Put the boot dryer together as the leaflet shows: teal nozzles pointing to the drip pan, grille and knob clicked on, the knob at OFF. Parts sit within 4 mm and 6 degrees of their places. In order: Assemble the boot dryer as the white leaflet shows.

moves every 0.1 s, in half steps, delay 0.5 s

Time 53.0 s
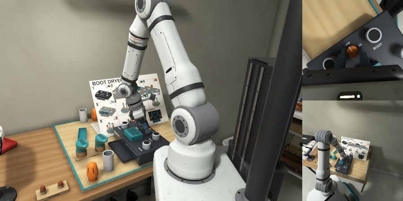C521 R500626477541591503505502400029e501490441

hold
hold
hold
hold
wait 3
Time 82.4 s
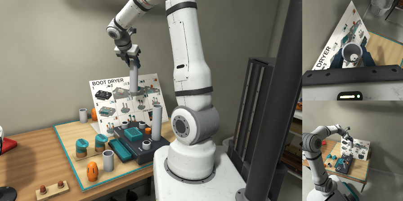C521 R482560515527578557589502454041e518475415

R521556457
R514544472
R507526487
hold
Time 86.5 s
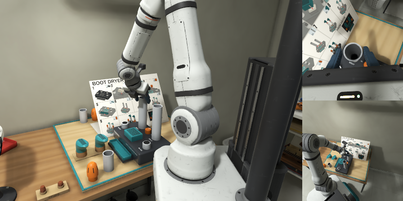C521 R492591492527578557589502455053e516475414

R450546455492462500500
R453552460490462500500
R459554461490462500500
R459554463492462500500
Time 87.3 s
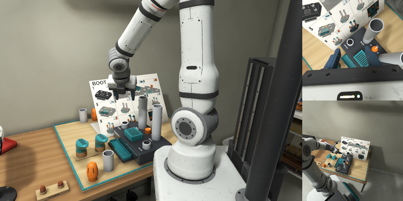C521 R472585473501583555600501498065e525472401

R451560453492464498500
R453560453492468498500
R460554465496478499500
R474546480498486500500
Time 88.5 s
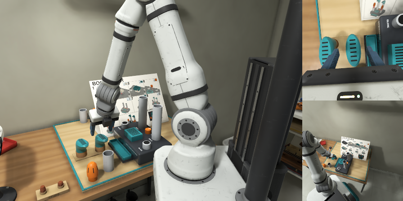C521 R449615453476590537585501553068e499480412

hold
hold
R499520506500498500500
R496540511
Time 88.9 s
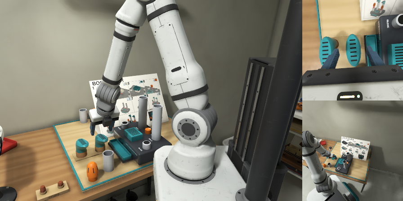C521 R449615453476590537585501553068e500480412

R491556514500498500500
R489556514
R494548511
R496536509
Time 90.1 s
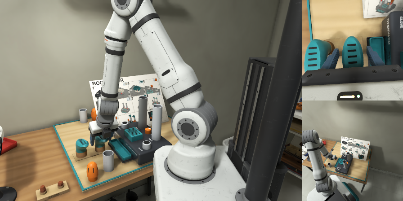C521 R447630457476590537584501554068e485489422

hold
hold
hold
R502478500
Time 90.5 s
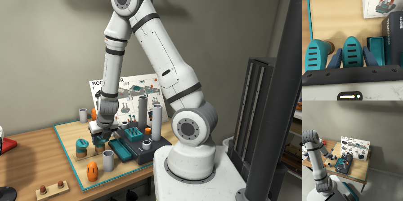C521 R447630457476590537584501554047e485489422

R506454501
R518442504500506500500
R532446505500514500500
R542454507500520498500
R549458508500524498500
R555460510500530498500
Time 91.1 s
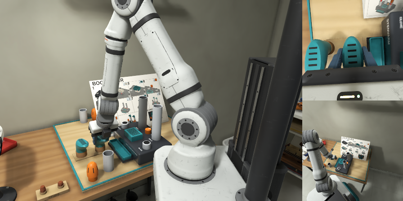C521 R447627457476590537584501554046e490486419

R559462512500534500500
R557460512500538500500
R552458513500540500500
R546456514500540498500
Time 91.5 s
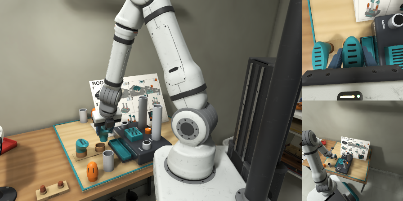C521 R454616458479590539589501545046e501479414

R539454516500540498500
R533452519498540500500
R528450520498540500500
R522450521500540500500
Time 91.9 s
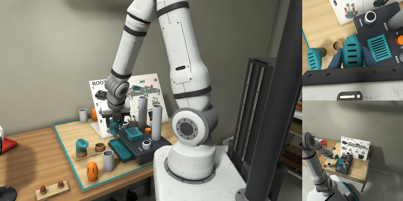C521 R465608460489590543597501522046e512475408

R518450522502540498500
R516450522500540498500
R515448524500540500500
R517448524500540500500
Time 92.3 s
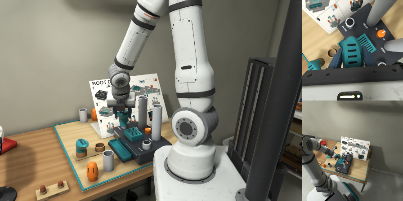C521 R472600463500590544600501498046e518473405

R518448522502540500500
R517446524502540500500
R519446526500540498500
R523448536500540498500
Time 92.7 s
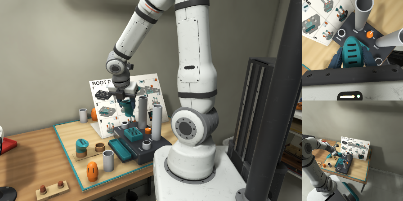C521 R477590467512590542595501470046e523473403

R525456544500538498500
R529478557500538500500
R530500563500534500500
R523518556502526500500
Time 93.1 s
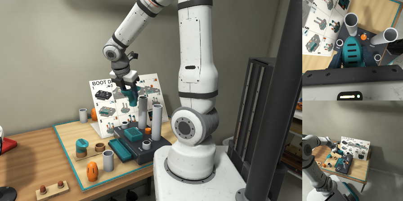C521 R481579472523590537583502444046e525472402

R515524536502516498500
R509516516
R503506507500502500500
R500500500
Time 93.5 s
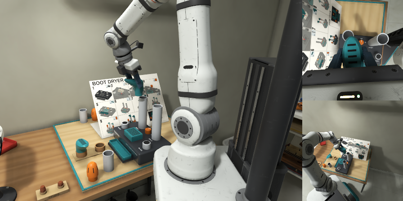C521 R486570481532590529564501423046e523473406

hold
hold
hold
hold
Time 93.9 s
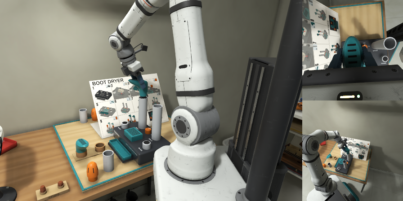C521 R490574489536590525553502415046e519475413

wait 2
R498502498
R498504498
R498508498
R498510498
R498510498
R500510500
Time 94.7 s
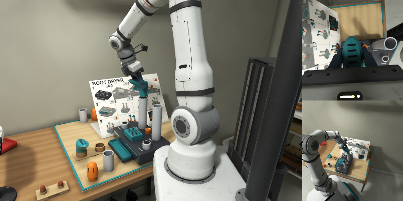C521 R490574489536590524553502415046e519475413

R500510500
R500512500
R500512500
R500510500
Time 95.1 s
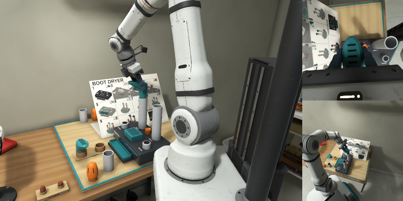C521 R489576489536590524553502415046e518475413

R500510500
R500510500
R500510500
R500510500
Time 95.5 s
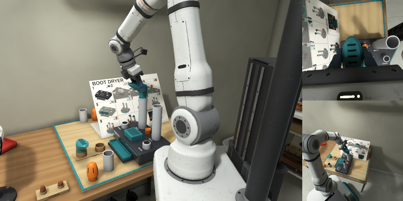C521 R489578489536590524553502415046e518475414

R500508500
hold
hold
R500502500500498500516
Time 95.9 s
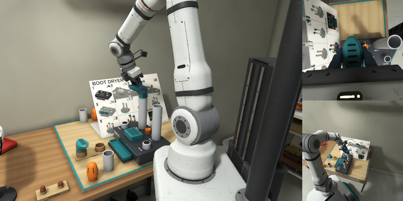C521 R489581489536590524553502415046e517476415

R500500500
hold
hold
hold
hold
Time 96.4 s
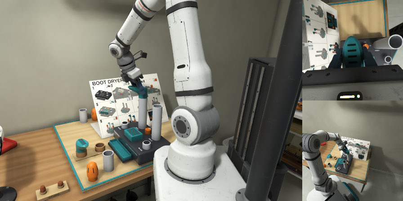C521 R489581489536590525553502415046e516476416

hold
hold
R498476498
R493452494
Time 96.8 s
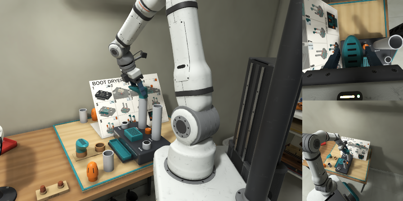C521 R489581489536590525554502416062e516476416

R479432481500492500500
R464430468500482498500
R450452457500472498500
R445484450500468498500
R447514450503464496500
R450530455503462496500
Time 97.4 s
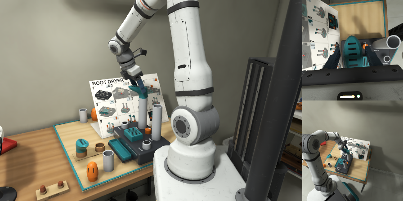C521 R489577488536590525554502416062e518475413

R457538460502462498500
R460540465500462500506
R462540467502462500500
R462540467502462498500
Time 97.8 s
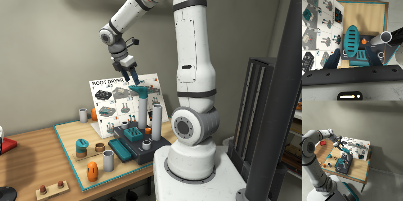C521 R478567479531589533570502429062e521473405

R464540468502462498500
R464538468502462500500
R464536468502464500500
R463536470502464500500
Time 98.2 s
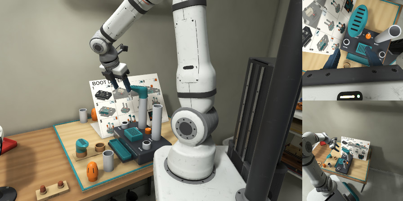C521 R470574472524588541585501447062e520473403

R461538469502462500500
R462538467502462500500
R462538466502462500500
R462540466502462500500
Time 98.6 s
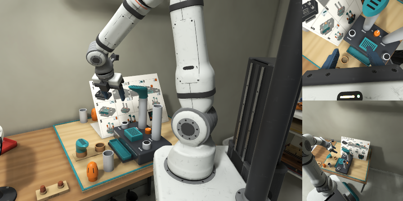C521 R461583465511587549597501475068e517473403

R460542465504462501500
R459542463504462503500
R455546460504462503500
R454548458502464502500
